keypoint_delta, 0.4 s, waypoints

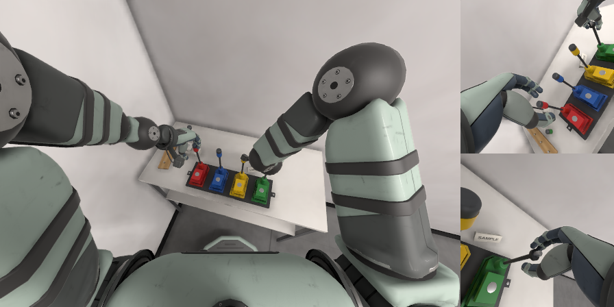R 163 562 307, 0 100 -1, 61 1 79, 29, tips 13 19 104, 20 60 106, 6 60 105, -8 34 55. L -131 425 294, -1 100 0, -51 -1 -86, 41, tips 13 -12 104, 20 -66 105, 6 -66 105, -9 -34 55. Base. Head 0 56. Camera 1557, 0 83 56, 100 0 0

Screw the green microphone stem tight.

R500501501532500485467500515t500500500i500500500m500501500r500500500 L501500500497500497501501504t501500500i500500500m500500500r500500500 B500500500
